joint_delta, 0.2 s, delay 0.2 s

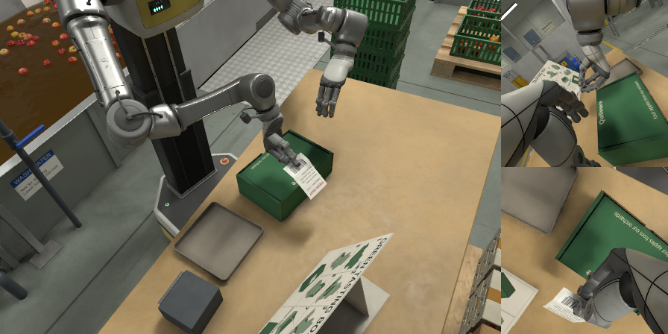R joints 50 29 -76 103 27 -81 -95, 656 -49 994, 91 2 -42, -42 -1 -91, 0, tips 17 42 134, 24 53 135, 7 55 135, -11 51 132. L joints 23 29 -15 110 66 -80 -32, 596 165 1035, 6 -16 -99, -34 92 -17, 69, tips 12 -8 134, 25 -93 135, 6 -94 135, -11 -94 132. Torso joints 916. Base. Camera 1143 -581 1812, -52 41 -75, 69 72 -10

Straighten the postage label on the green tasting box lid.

R499501500500499502500500t498515495i498492497m500497499r500500500 L500500500500500500500501t500500500i500499500m500500500r500500500 B500500500
